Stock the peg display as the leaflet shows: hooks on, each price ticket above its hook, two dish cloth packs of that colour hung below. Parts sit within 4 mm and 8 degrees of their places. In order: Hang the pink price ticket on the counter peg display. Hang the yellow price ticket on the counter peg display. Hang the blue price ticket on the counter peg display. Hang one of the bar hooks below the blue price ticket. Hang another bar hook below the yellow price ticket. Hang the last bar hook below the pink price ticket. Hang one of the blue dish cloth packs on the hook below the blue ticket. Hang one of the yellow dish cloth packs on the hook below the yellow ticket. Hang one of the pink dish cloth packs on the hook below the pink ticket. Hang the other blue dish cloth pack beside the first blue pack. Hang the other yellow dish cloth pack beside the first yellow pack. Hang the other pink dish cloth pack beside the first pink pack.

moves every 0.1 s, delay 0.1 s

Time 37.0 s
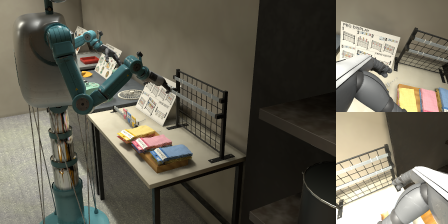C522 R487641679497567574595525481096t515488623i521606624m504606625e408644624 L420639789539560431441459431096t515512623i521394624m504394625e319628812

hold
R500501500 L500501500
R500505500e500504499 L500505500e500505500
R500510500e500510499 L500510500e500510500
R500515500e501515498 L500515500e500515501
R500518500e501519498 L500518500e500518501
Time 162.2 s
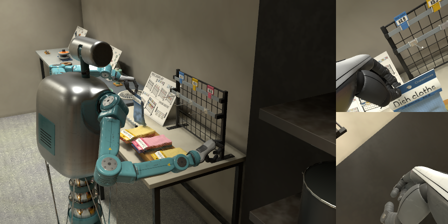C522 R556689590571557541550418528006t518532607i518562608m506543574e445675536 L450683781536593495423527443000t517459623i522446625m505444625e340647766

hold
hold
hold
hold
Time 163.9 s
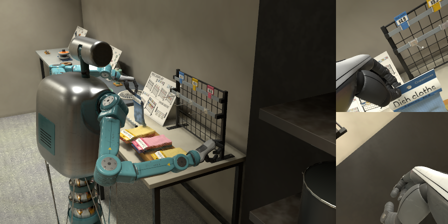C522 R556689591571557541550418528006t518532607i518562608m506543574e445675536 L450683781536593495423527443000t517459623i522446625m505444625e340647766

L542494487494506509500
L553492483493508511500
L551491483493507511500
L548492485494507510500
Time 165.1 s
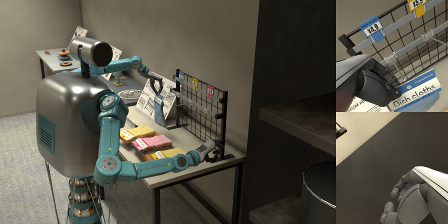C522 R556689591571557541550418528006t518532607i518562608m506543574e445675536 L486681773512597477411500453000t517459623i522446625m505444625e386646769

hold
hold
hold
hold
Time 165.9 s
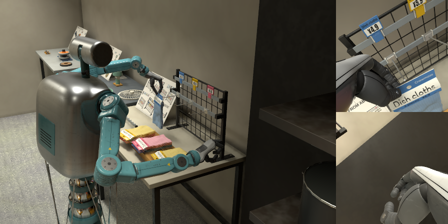C522 R556689591571557541550418528006t518532607i518562608m506543574e445675536 L486681773512597477412500453000t517459623i522446625m505444625e386646769

hold
Li498513494
hold
hold
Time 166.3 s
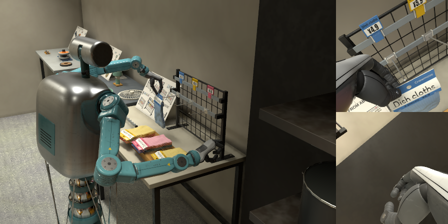C522 R556689591571557541550418528006t518532607i518562608m506543574e445675536 L486681773512597477412500453000t517459623i521446625m505444625e386646769

hold
hold
hold
hold
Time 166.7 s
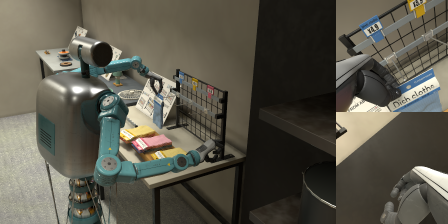C522 R556689591571557541550418528006t518532607i518562608m506543574e445675536 L486681773512597477412500453000t517459623i521446625m505444625e386646769

L505500502503496496500
L509501504505492493500
L509502504504493494500
L507503503
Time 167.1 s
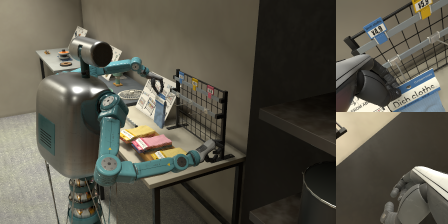C522 R556689591571557541550418528006t518532607i518562608m506543574e445675536 L488681774519597483415508448000t517459623i521446625m505444625e386647769

L506504503
L506505503
L505505503
L505505503
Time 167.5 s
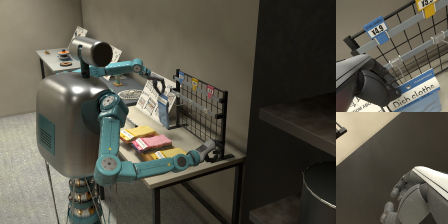C522 R556689591571557541550418528006t518532607i518562608m506543574e445675536 L491683776521596483416509447000t517459623i521446625m505444625e388648769

L508504504
L511503505501500499500
L513502507501501499500
L515501508
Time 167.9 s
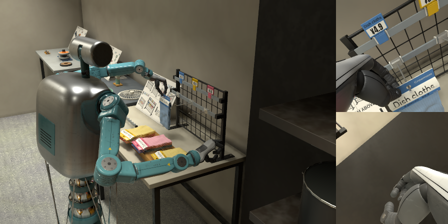C522 R556689591571557541550418528006t518532607i518562608m506543574e445675536 L495684778521596484416510447000t517459623i521446625m505444625e391649768

L516500508500501499500
L516500508501501498500
L516500508
L515500508
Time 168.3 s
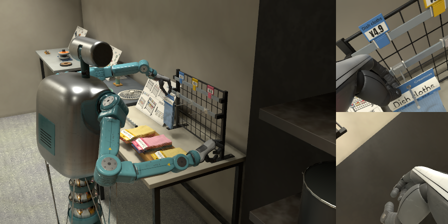C522 R556689591571557541550418528006t518532607i518562608m506543574e445675536 L501685781522596484415511448000t517459623i521446625m505444625e397649765

L513501507501500499500
L510502505
L506502503500500499500
hold
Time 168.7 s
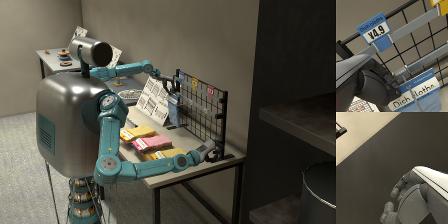C522 R556689591571557541550418528006t518532607i518562608m506543574e445675536 L506685784523596485415512449000t517459623i521446625m505444625e404649762

hold
hold
hold
hold
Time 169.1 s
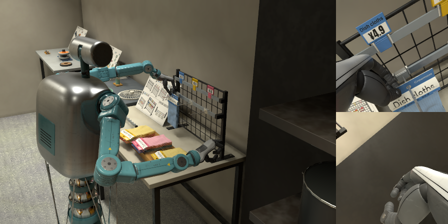C522 R556689591571557541550418528006t518532607i518562608m506543574e445675536 L507685784524596485415513449000t517459623i521446625m505444625e404649762

hold
hold
Lt501487495i499512495m500502499
hold
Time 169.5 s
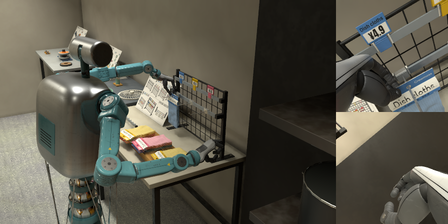C522 R556689591571557541550418528006t518532607i518562608m506543574e445675536 L507685784524596485415513449000t517459623i520446625m505444625e404649762

hold
hold
hold
hold
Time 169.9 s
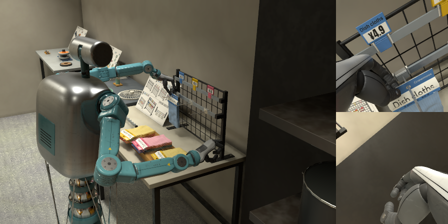C522 R556689591571557541550418528006t518532607i518562608m506543574e445675536 L507685784524596485415513449000t516458623i519446625m505444625e404649762

hold
hold
hold
hold
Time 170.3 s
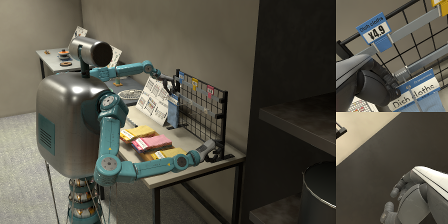C522 R556689591571557541550418528006t518532607i518562608m506543574e445675536 L507685784524596485415513449000t516458623i519446625m505444625e404649762

hold
hold
Lt501494498i500507498m500501500
Lt501500500i500501500m500501500
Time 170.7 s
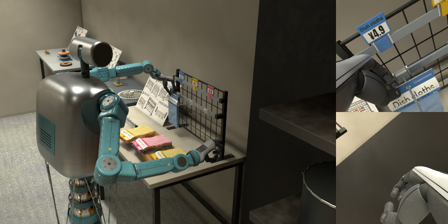C522 R556689591571557541550418528006t518532607i518562608m506543574e445675536 L507685784524596485415513449000t516458623i519446625m505444625e404649762

Lt500501500i500499500m500499500
Lt500502500i500498500m500498500
Lt500502500m500497500
Lt500502500i500497500m500497500
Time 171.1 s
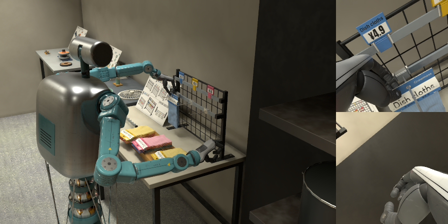C522 R556689591571557541550418528006t518532607i518562608m506543574e445675536 L507685784524596485415513449002t516460623i519444625m504442626e404649762

Lt500502500
Lt500503501i500497500m500498500
Lt500504501i501498500
hold
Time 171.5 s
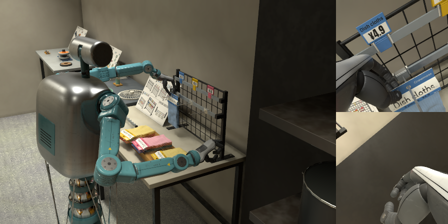C522 R556689591571557541550418528006t518532607i518562608m506543574e445675536 L507685784524596485415513449008t515463623i519441625m504440626e404649762

Lt500503500i501499500
Lt500502500
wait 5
L500501499
hold
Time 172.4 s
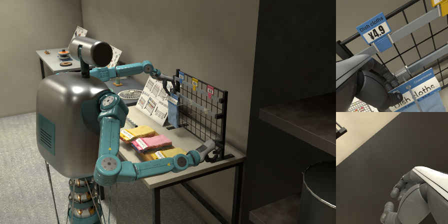C522 R556689591571557541550418528006t518532607i518562608m506543574e445675536 L507685784524596485415513449012t515467624i521440625m504439626e404649762

hold
hold
L500489500
L498478499t500503500i500497500m500497499
L487474493t500504500i500496500m500496499e486486509
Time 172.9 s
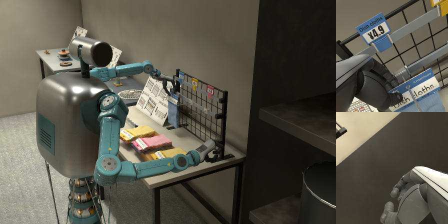C522 R556689591571557541550418528006t518532607i518562608m506543574e445675536 L507684784524596485415513449012t515467624i521440625m504439626e404649762

L474478487m500496500
L464480482
L463484481
L476490487
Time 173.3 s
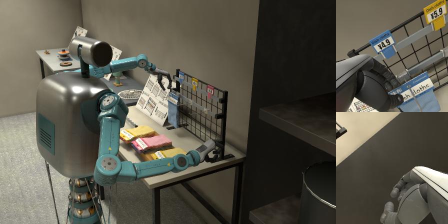C522 R556689591571557541550418528006t518532607i518562608m506543574e445675536 L497674779524596485415513449020t515470624i521436625m504435625e394645767

L491497495
L499500499
hold
hold
